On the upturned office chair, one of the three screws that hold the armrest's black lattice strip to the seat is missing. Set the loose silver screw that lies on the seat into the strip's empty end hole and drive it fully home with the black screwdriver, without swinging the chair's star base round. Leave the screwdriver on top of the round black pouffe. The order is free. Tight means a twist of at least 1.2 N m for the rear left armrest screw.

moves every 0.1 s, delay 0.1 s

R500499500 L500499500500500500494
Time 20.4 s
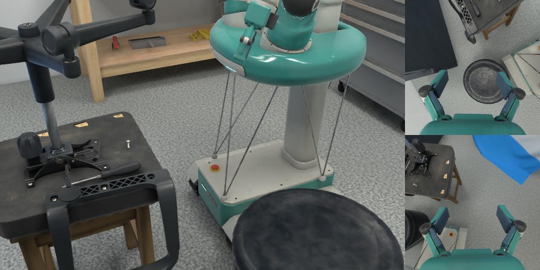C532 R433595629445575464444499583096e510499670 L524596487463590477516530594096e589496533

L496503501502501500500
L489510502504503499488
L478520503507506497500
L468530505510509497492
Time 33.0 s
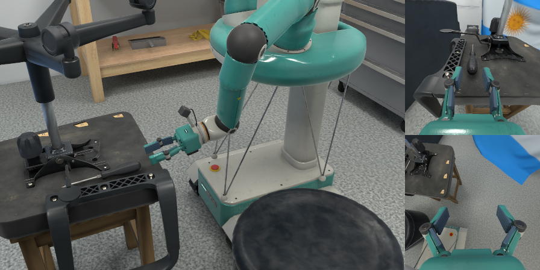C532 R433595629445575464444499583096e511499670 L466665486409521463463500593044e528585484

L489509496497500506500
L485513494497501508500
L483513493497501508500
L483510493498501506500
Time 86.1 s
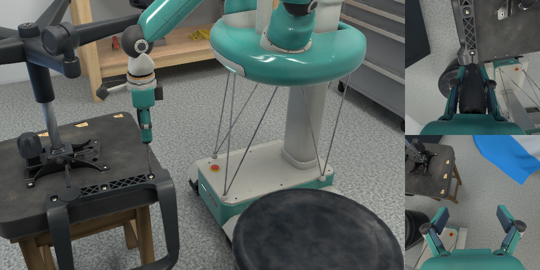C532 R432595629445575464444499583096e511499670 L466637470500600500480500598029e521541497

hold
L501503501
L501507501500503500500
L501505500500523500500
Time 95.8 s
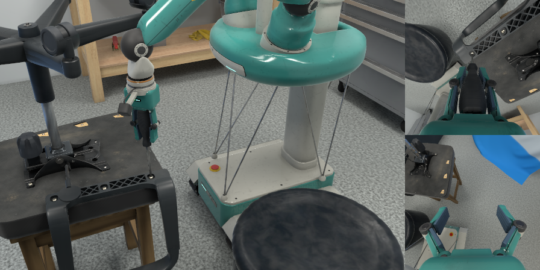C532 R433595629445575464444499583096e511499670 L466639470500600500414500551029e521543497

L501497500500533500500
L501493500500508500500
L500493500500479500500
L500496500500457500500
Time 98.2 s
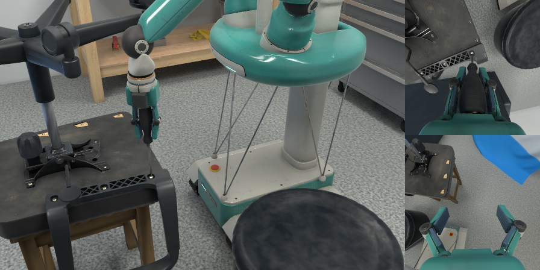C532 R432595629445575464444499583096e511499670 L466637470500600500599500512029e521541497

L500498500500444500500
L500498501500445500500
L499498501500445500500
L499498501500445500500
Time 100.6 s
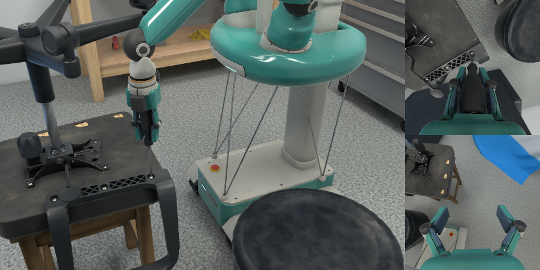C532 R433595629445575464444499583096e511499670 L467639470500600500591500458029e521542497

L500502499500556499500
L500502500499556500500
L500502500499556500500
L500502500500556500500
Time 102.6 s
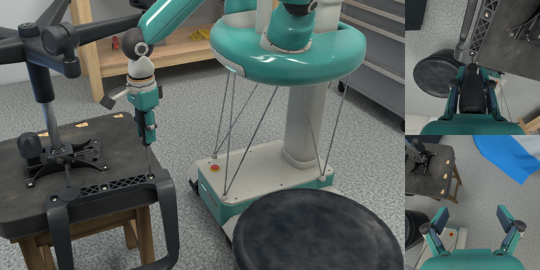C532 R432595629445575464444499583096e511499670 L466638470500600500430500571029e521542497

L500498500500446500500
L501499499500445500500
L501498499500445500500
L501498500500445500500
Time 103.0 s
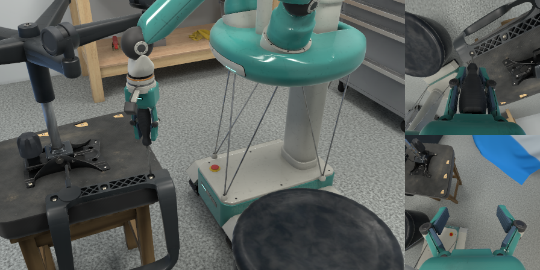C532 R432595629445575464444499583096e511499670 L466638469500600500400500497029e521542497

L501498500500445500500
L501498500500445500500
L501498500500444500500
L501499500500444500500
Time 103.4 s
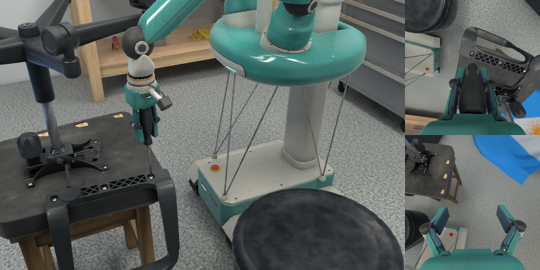C532 R432595629445575464444499583096e511499670 L466637469500600500435500424029e521542497

L501499500500445500500
L501499501500445500500
L501498501500445500500
L501498501500445500500
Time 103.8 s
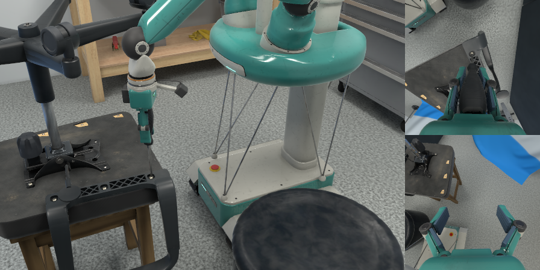C532 R432595629445575464444499583096e511499670 L466638469500600500513500401029e521542497

L501498501500444500500
L501498501500444500500
L500498500500445500500
L500499501500445500500
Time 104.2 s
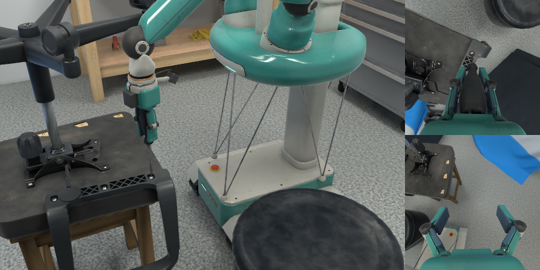C532 R432595629445575464444499583096e511499670 L466637470500600500582500443029e521542497

L500499501500444500500
L500498501500444501500
L500498501500445501500
L501498501500445500500
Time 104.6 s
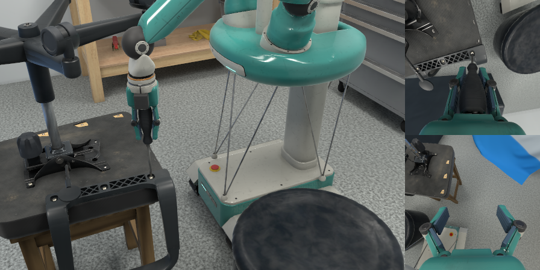C532 R432595629445575464444499583096e511499670 L466638470500600500599500513029e521541497

L500498501500445500500
L500498500500445500500
L500499500500444500500
L500499501500444500500
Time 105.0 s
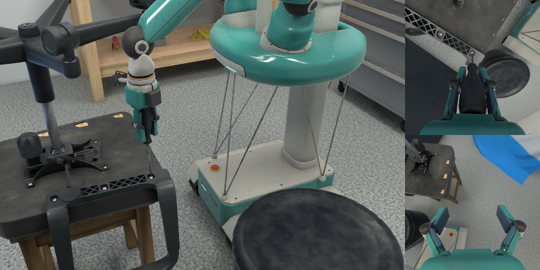C532 R432595629445575464444499583096e511499670 L466638470500600500548500588029e521542497

L499498501500445500500
L499498500499449500500
L500498500499467500500
hold
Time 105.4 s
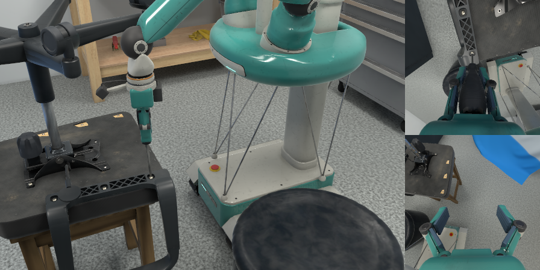C532 R432595629445575464444499583096e511499670 L466638470500600500481500598029e521542497

hold
hold
L501503500
L501507500500503500500
L501505500500523500500
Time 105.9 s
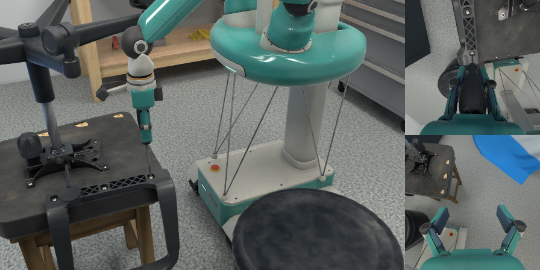C532 R432595629445575464444499583096e511499670 L466639470500600500480500598029e521542497

L501502500500544500500
L501502500500554500500
L501502499500556500500
L501502499500556500500
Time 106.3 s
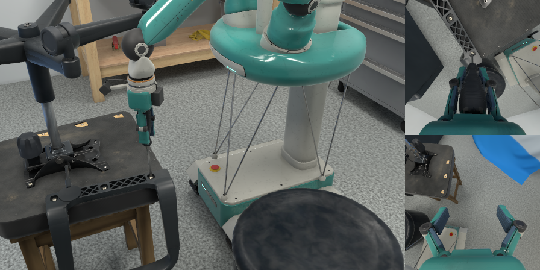C532 R433595629445575464444499583096e511499670 L466639470500600500543500590029e521542497

L501502499500556500500
L501502500500556500500
L501502500500556500500
L501502500500556500500
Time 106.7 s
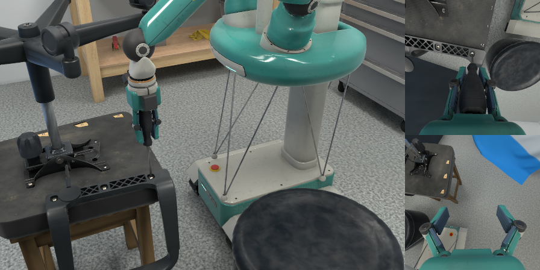C532 R433595629445575464444499583096e511499670 L466639470500600500596500529029e521542497

L500502500500556499500
L500502500500556499500
L501502500500556500500
L501502500500556500500
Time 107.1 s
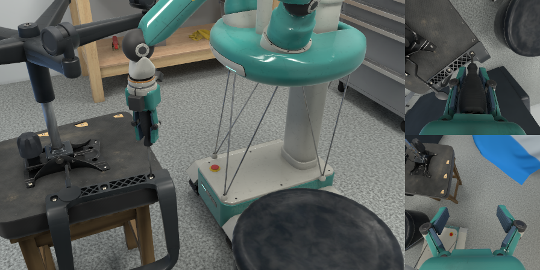C532 R433595629445575464444499583096e511499670 L466639470500600500586500449029e521542497

L500501500500553499500
L500498500500533499500
L501494500500508500500
L501493500500480500500
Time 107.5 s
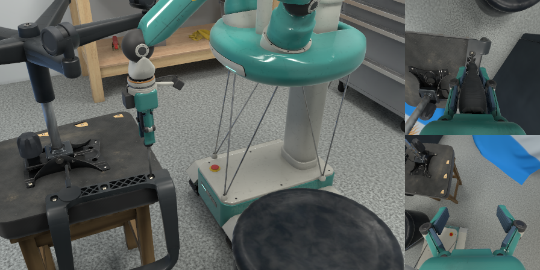C532 R432595629445575464444499583096e511499670 L466639469500600500543500410029e521543497

L501495501500457500500
L500498501500447500500
L500499501500445500500
L501498501500444500500
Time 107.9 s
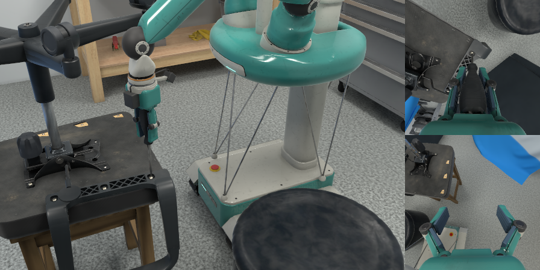C532 R432595629445575464444499583096e511499670 L466638470500600500588500452029e521542497

L501498501500444500500
L500498500500445500500
L500499501500445500500
L500499501499445500500
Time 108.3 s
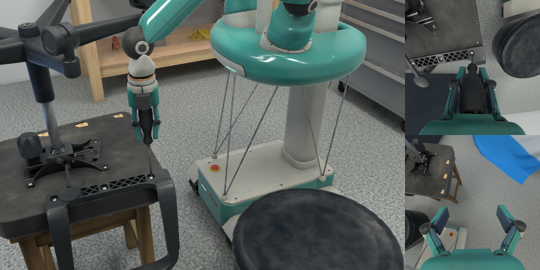C532 R432595629445575464444499583096e511499670 L466638470500600500594500533029e521542497

L500498501499445500500
L500498501500444501500
L500498500500444501500
L500498500500445500500
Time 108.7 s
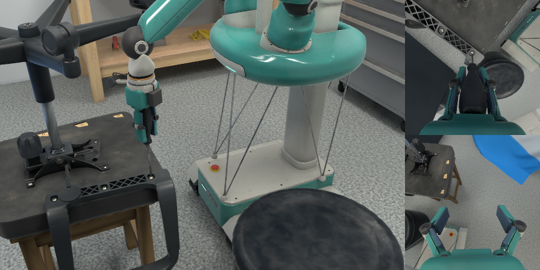C532 R432595629445575464444499583096e511499670 L466638470500600500539500592029e521541497

L500498500500449500500
L500499501500468500500
L500499500500488500500
hold
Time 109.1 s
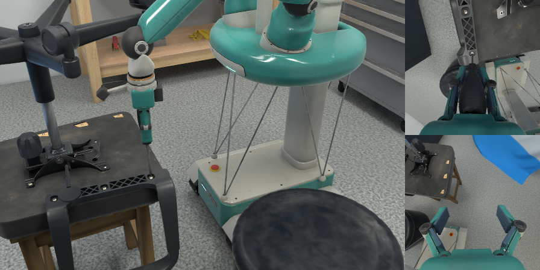C532 R432595629445575464444499583096e511499670 L466638470500600500480500598029e521542497

hold
L501503501
L501507501500504500500
L501507500500523500500
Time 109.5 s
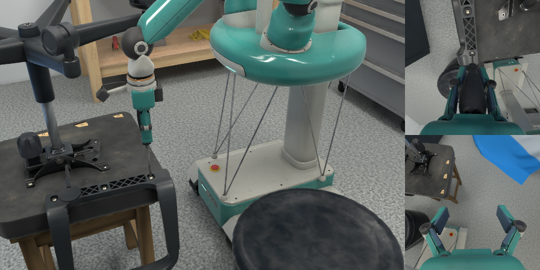C532 R433595629445575464444499583096e511499670 L466639470500600500480500598029e521543497

L501506500500544500500
L501508500500554500500
L501509500500556500500
L501510500500556500500
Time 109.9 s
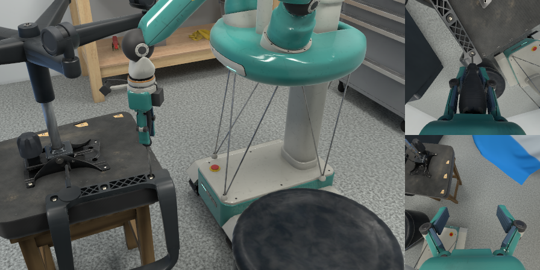C532 R433595629445575463444499583096e511499670 L466639470500600500543500591029e521543497

L501512500500556500500
L501513499500556500500
L502514499500553500500
L501514500500534500500
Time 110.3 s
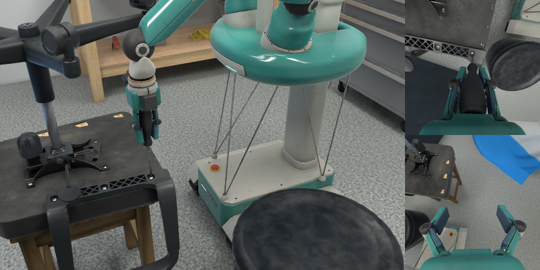C532 R433595629445575463444499583096e510499670 L466639470500600500592500539029e521543497

L501514500
hold
hold
L501515500500524499500
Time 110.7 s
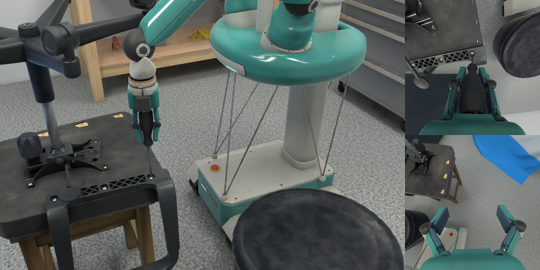C532 R433595629445575463444499583096e510499670 L466639470500600500599500511029e521543497

L501516499500547499500
L501516499500555500500
L501517499500556500500
L501518500500557499500
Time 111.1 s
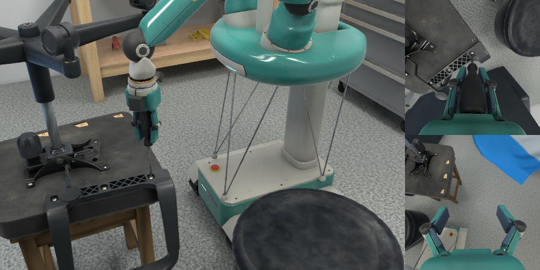C532 R433595629445575463444499583096e511499670 L466639469499600500586501449029e521543497

L501519499499557499500
L501519500499557500500
L501520500500558500500
L500520499500559499500
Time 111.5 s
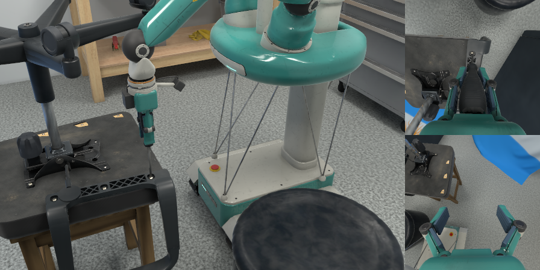C532 R433595630445575463444499583096e511499670 L466639469500600500531500405029e520544497

L500520500499559499500
L501520500499559500500
L501520500499559500500
L501520500499559500500
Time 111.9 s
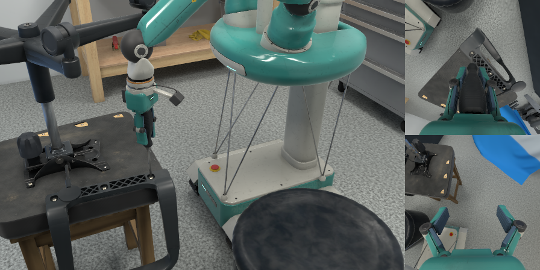C532 R433595630445575463444499583096e511499670 L466639469500600501442501418029e520544497

L501520501499560500500
L501520500499561500500
L501520500498560500500
L500520500499561500500
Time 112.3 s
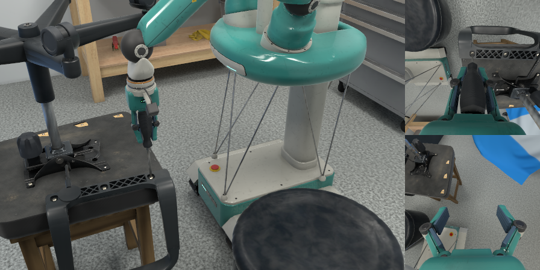C532 R433595630445575463444499583096e511499670 L466639470500600501401501487028e520544497

L498501498500501500500
hold
hold
hold
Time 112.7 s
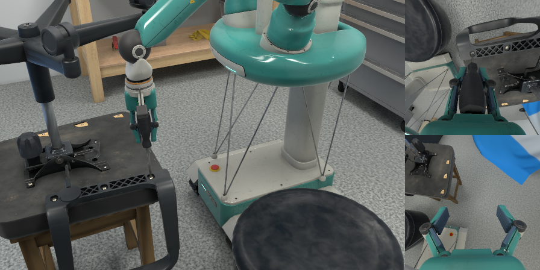C532 R432595629445575464444499583096e511499670 L465639469502600502401502487028e520544497

hold
L500506500499501502500
L500511501498502502500
L500515500498505502500
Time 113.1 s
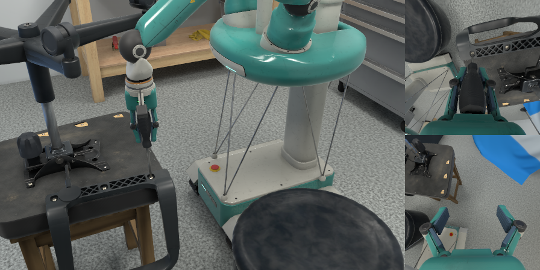C532 R433595629445575464444499583096e511499670 L466639469501600501401501488028e520544497

L499518499499509502500
L499520499499516501500
L499521500499522501500
L499522500499518502500
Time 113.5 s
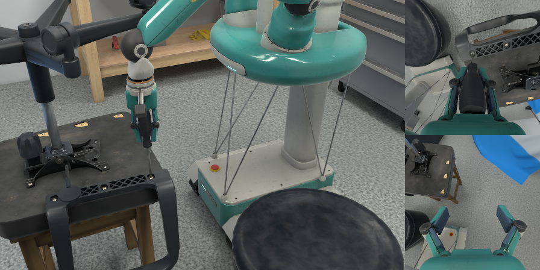C532 R433595630445575463444499583096e511499670 L466639470501600500400501500029e520544497

L499522500500511502500
L499522500
hold
L499522501500507501500
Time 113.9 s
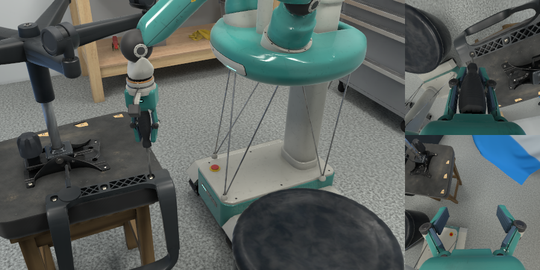C532 R433595630445575463444499583096e510499670 L466639469501600500400501508029e520544497

L499522501500515501500
L500522501500522502500
L500522501500518502500
L499522501500511502500
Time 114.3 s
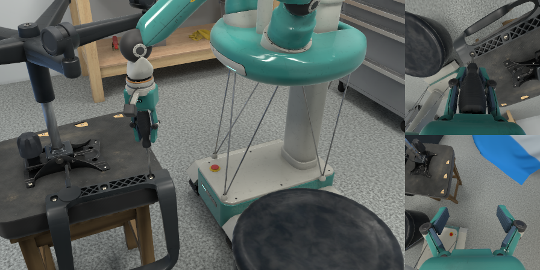C532 R433595630445575463444499583096e511499670 L466639470501600500403501523030e520544497

hold
hold
L499512501
L500503501
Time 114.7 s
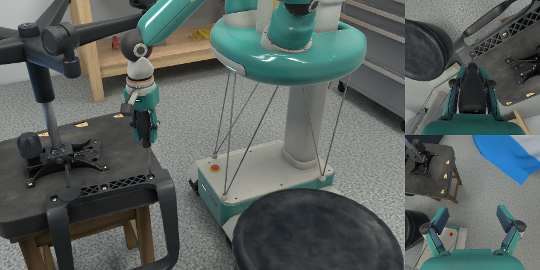C532 R433595630445575463444499583096e511499670 L466639470501600499403501526029e520544497

L499495500
L499488500
L499487500
hold
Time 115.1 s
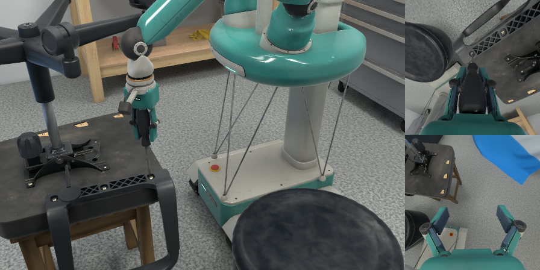C532 R432595629445575464444499583096e511499670 L465637470500600500405500530029e521542497

hold
hold
L501499500
hold
hold
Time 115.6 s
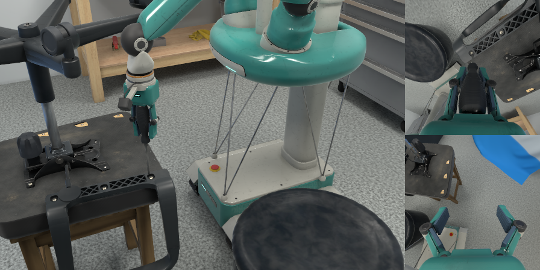C532 R433595629445575464444499583096e511499670 L465636470499600500405499530029e521541498

L501499500
hold
L501499500
hold
L502499501
L510497501501499499500
L520495501502498497500
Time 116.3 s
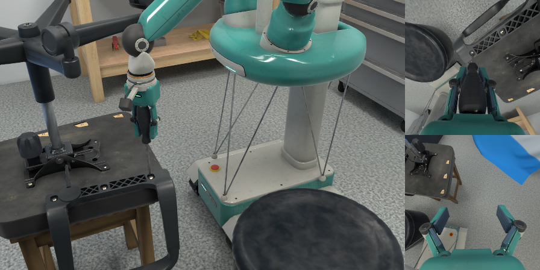C532 R432595629445575464444499583096e511499670 L467636470500600500404500530029e522540497

L533494502501496494500
L543494501500492490500
L551500498496485485500
L554508494491480482500
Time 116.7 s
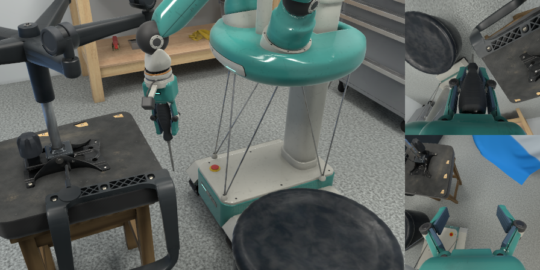C532 R433595629445575464444499583096e511499670 L485635470514599500402514516029e529534496

L552518489487478480500
L549526486485477479500
L548532488483478480500
L547534492482481481500
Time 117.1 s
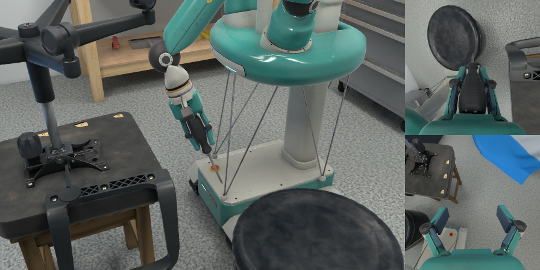C532 R432595629445575464444499583096e511499670 L507646465544589490411541479029e527542492

L546533497481485482500
L544533500480487482500
L543533503479490484500
L543532505479493486500
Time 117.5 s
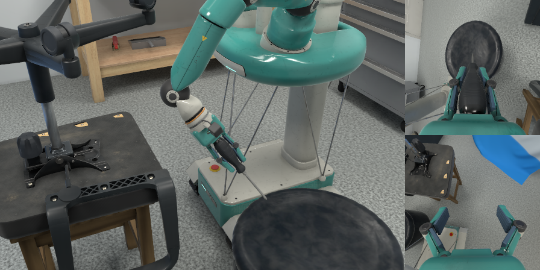C532 R433595629445575464444499583096e511499670 L524659464566573480429551452029e524554489

L542531507479495489500
L541531508479496491500
L540531509479498493500
L539530509479499495500
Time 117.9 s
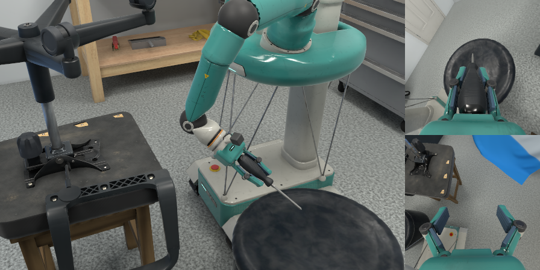C532 R433595629445575464444499583096e511499670 L542672467578553466441543432029e522572487

L539530510479499498500
L539530510480499501500
L539530510480499504500
L538530510480498505500
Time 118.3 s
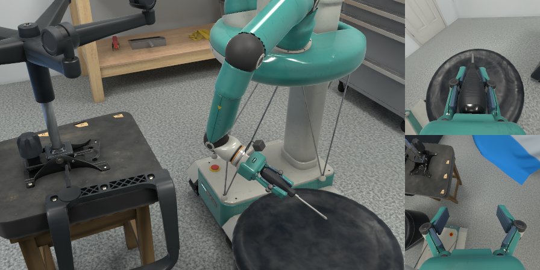C532 R433595629445575464444499583096e511499670 L561687472579538452443518420029e529596485

L537529510483496505500
L534526509488495503500
L526520507494495501500
L517513505498495500500
